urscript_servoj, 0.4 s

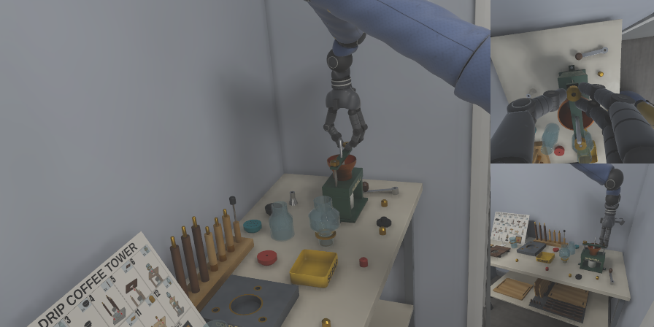R joints 125 33 104 91 55 28 -7, 374 -969 989, -1 0 -100, -84 54 1, 16, tips 0 -20 176, 15 20 179, -15 16 178. Torso joints 684. Base. Camera 506 687 1620, 11 -92 -37, -99 -6 -13
servoj([2.1776, 0.5751, 1.8087, 1.5882, 0.9520, 0.4909, -0.1157])
rq_move(229)
set_thumb([0.000, -0.020, 0.176])
set_index([0.015, 0.020, 0.179])
set_middle([-0.015, 0.016, 0.178])
set_torso([0.684])
set_base([0.000, 0.000, 0.0000])

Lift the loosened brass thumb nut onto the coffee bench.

servoj([2.0458, 0.5613, 1.7307, 1.5611, 1.1425, 0.4044, -0.8832])
rq_move(253)
set_thumb([0.000, -0.011, 0.173])
set_index([0.015, 0.009, 0.175])
set_middle([-0.015, 0.010, 0.176])
set_base([0.000, 0.000, 0.0003])
